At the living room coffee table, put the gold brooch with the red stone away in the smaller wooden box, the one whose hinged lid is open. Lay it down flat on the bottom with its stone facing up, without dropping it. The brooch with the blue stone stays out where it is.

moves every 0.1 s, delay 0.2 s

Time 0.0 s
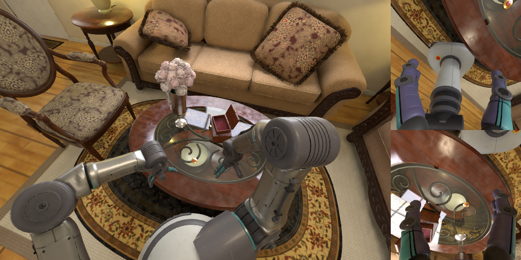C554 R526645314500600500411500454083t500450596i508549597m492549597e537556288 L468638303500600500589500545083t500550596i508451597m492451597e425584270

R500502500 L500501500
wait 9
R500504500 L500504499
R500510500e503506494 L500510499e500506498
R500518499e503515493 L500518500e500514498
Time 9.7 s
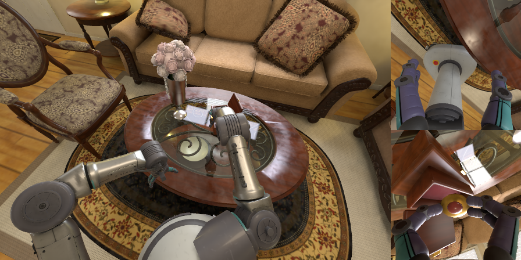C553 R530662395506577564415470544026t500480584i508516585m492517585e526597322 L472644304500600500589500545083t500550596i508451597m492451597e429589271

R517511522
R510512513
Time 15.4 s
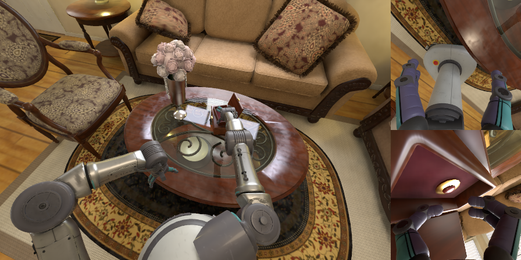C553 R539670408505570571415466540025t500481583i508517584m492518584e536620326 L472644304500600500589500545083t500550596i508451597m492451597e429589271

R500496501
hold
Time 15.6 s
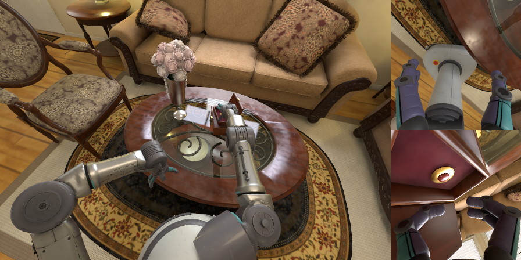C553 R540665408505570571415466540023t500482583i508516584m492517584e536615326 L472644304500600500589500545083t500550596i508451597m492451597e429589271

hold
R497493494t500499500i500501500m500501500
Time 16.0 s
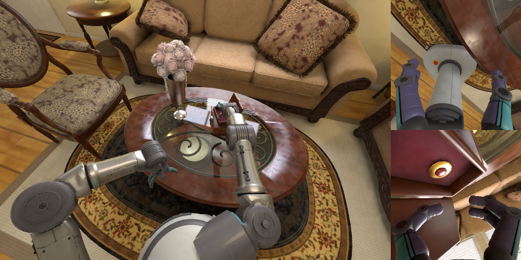C553 R539664408505570571415466540027t500480584i508519585m492519585e536614326 L472644304500600500589500545083t500550596i508451597m492451597e429589271

R491476473t500489502i500510502m500510502
R492478472t500489505i500512505m500511505
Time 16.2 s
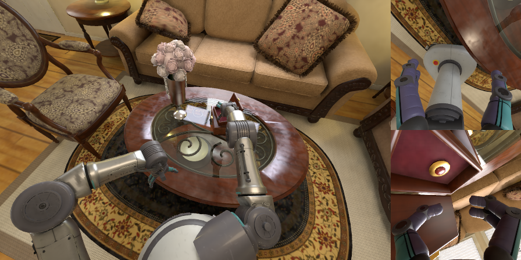C553 R538660405505570572415465540030t500479584i508520585m492520585e535606325 L472644304500600500589500545083t500550596i508451597m492451597e429589271

R494481473t500488508i500509507m500511508
R495487478t500489509i500512509m500512510
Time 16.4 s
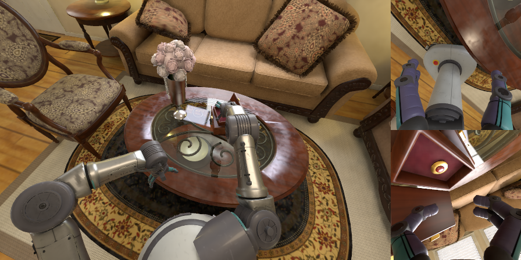C553 R536655399505570572415465539041t500473585i508526585m492526585e532596322 L472644304500600500589500545083t500550596i508451597m492451597e429589271

R496492484t500490507i500509508m500509508
R498496492t500489504i500511505m500510504
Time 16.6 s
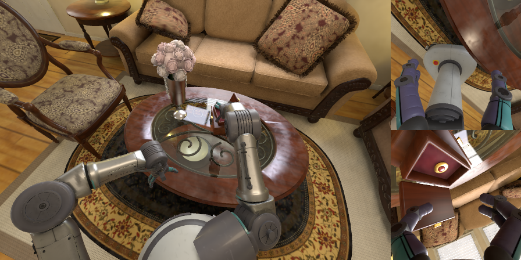C553 R535650394505570572415465540056t500466589i508533589m492533589e531588319 L472644304500600500589500545083t500550596i508451597m492451597e429589271

R500499497i500509502m500509502
Rt500494500m500506500
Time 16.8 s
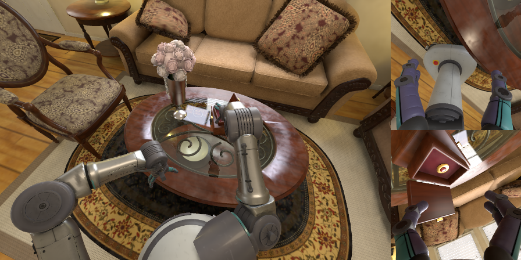C553 R534648390505570572415465540070t500459595i508540595m492541595e529585316 L472644304500600500589500545083t500550596i508451597m492451597e429589271

R500502500t500498500
hold
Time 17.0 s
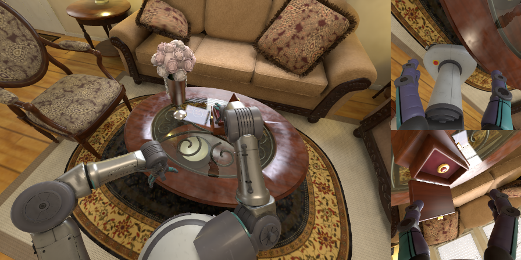C553 R534647389505570572415466540083t500452596i508547597m492547597e529584316 L472644304500600500589500545083t500550596i508451597m492451597e429589271

hold
R499501499
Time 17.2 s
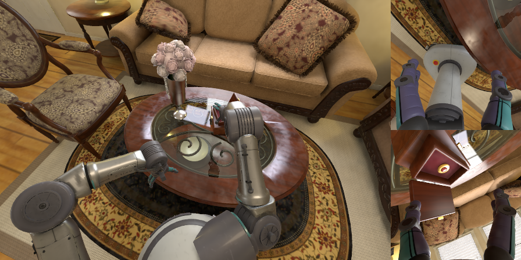C553 R534648389505570572415466540083t500450596i508550597m492549597e529584316 L472644304500600500589500545083t500550596i508451597m492451597e429589271

hold
hold
hold
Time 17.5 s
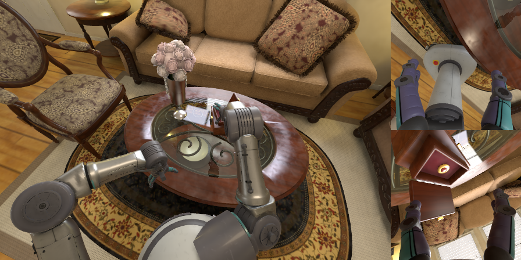C553 R534648389505570571415466540083t500450596i508549597m492549597e529584316 L472644304500600500589500545083t500550596i508451597m492451597e429589271

hold
hold
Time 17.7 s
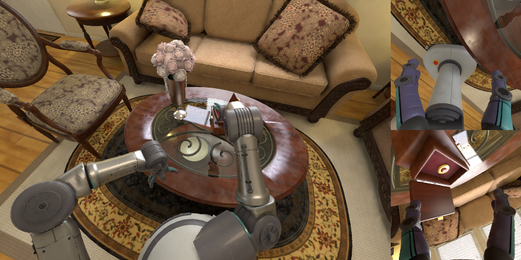C553 R534648389505570571415466540083t500450596i508549597m492549597e529584316 L472644304500600500589500545083t500550596i508451597m492451597e429589271

hold
hold
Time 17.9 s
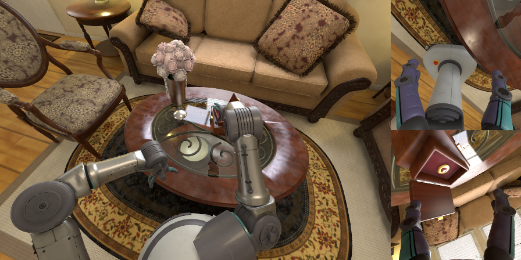C553 R534648389505570571415466540083t500450596i508549597m492549597e529584316 L472644304500600500589500545083t500550596i508451597m492451597e429589271

hold
hold
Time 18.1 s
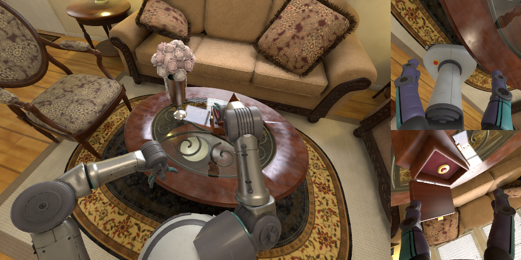C553 R534648389505570571415466540083t500450596i508549597m492549597e529584316 L472644304500600500589500545083t500550596i508451597m492451597e429589271

hold
hold
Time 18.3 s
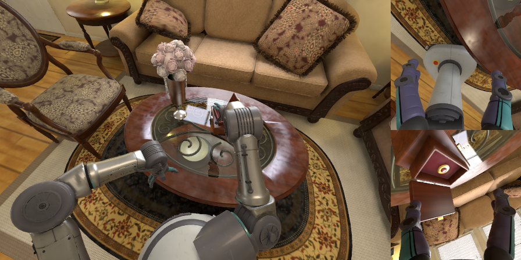C553 R534648389505570571415466540083t500450596i508549597m492549597e529584316 L472644304500600500589500545083t500550596i508451597m492451597e429589271

done
